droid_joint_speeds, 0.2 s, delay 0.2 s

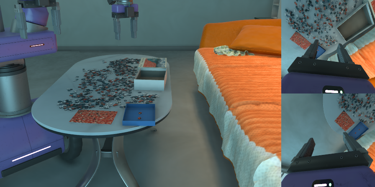R joints -29 44 -16 81 -9 62 21, 515 -44 316, 0 0 -100, 0 100 0, 94. L joints 12 29 -8 99 -21 48 -16, 450 336 251, 0 0 -100, 20 98 0, 62. Torso joints 17. Camera 1378 -425 453, -69 63 -35, 67 74 -1

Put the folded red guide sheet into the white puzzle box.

[0.00, 0.00, 0.00, 0.01, 0.00, -0.01, -0.01, 0.00, -0.21, 0.45, 0.12, -0.13, -0.18, -0.16, -0.09, 0.34, 0.000]
